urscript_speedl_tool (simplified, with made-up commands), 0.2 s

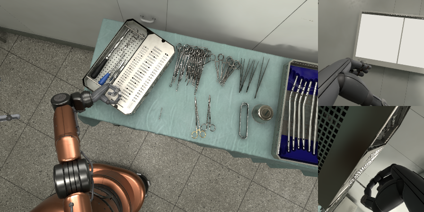R -149 955 142, 89 31 -32, 32 5 94, 0, tips 15 31 91, 16 42 92, 6 37 54, -8 35 48. L -380 605 86, 81 35 47, 34 37 -86, 81, tips 13 10 103, 18 -89 104, 3 -89 105, -11 -90 102. Camera 1072, 0 99 11, 100 0 0

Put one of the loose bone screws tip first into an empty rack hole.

right: speedl(in_tool([0.019, 0.002, 0.006, 0.00, 0.00, 0.00]), a=5)
right: rq_move(255)
right: set_thumb([0.000, 0.000, 0.000])
right: set_index([0.000, 0.000, 0.000])
right: set_middle([0.000, 0.000, 0.000])
right: set_ring([0.000, 0.000, 0.000])
left: speedl(in_tool([0.000, 0.000, 0.000, 0.00, 0.00, 0.00]), a=5)
left: rq_move(0)
left: set_thumb([0.000, 0.000, 0.000])
left: set_index([0.000, 0.000, 0.000])
left: set_middle([0.000, 0.000, 0.000])
left: set_ring([0.000, 0.000, 0.000])
